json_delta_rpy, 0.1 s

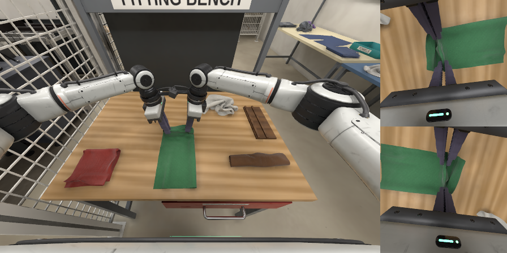R 528 10 927, 0 18 -98, 100 0 0, 2. L 520 103 926, 1 -17 -99, -100 -1 0, 9. Base. Head 0 49. Camera 148 0 1373, 66 0 -75, 0 -100 0

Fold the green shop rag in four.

{"right": {"position": {"x": -0.5, "y": -0.5, "z": 0.3}, "grip": 0.00}, "left": {"grip": 0.04}}
